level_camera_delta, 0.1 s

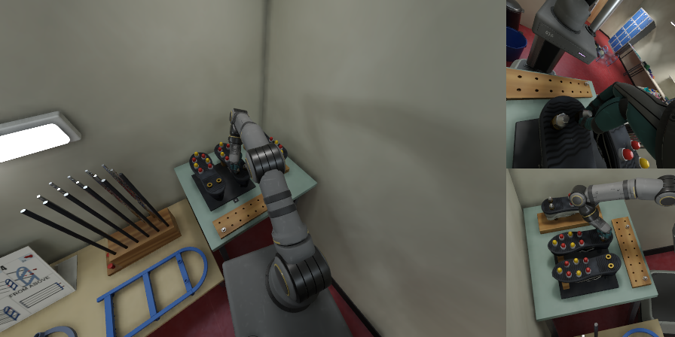R -69 552 485, 1 100 1, -26 1 -97, 5, tips 12 27 105, 13 52 105, 6 37 55. Base. Camera 1490, 0 75 66, 100 0 0

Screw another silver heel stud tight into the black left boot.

R500499500500567501495t502520493i503481493m500500498 B500500500
